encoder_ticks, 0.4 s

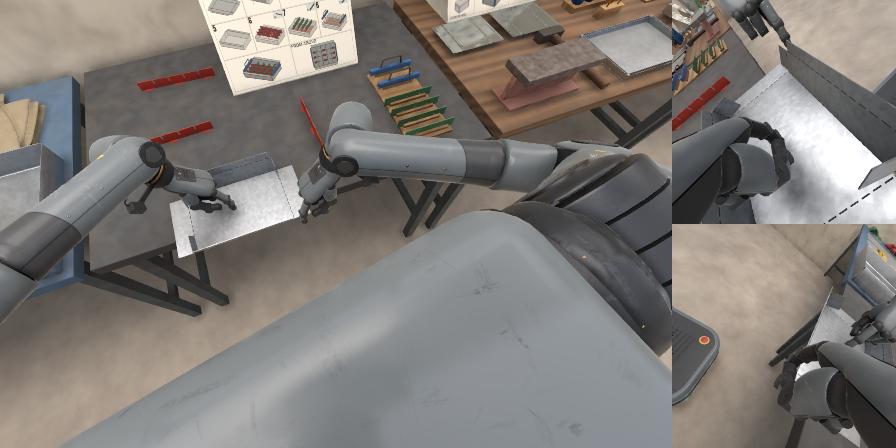R joints 9 58 -39 126 60 -68 -30, 393 -176 855, -4 -23 -97, 17 96 -23, 0, tips 35 77 94, 30 110 120, 6 40 65, -13 38 60. L joints 51 37 -66 80 86 -62 -56, 551 79 823, 2 19 -98, 15 97 19, 0, tips 35 -77 94, 30 -110 120, 6 -41 64, -13 -37 59. Torso joints 726. Base. Camera 96 -30 1459, 37 -21 -91, -50 -87 0
2151,2707,1605,3482,2728,1276,1712,0,35,77,94,30,110,120,6,40,65,-13,38,60,2631,2469,1299,2954,3031,1342,1409,0,35,-77,94,30,-110,120,6,-41,64,-13,-37,59,726,0,0,2048

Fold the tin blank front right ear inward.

2216,2669,1597,3381,2771,1270,1662,0,35,77,94,30,109,121,6,40,65,-13,37,60,2639,2448,1263,2930,2985,1345,1439,0,35,-77,94,29,-101,124,6,-41,64,-13,-38,59,725,0,0,2048
